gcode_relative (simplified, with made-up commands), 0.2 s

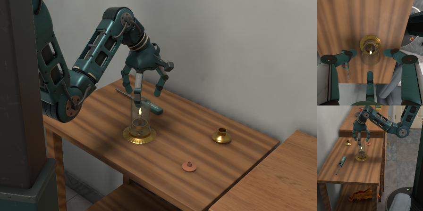R 411 -203 138, 0 0 -100, -48 88 0, 76, tips 0 -46 152, 40 23 153, -40 23 152. Base. Camera -752 -383 812, 85 10 -52, 14 -99 5

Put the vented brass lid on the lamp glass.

G91 G1 X1.1 Y-14.5 Z12.5 A0.0 B-0.1 C-0.3 S76.2
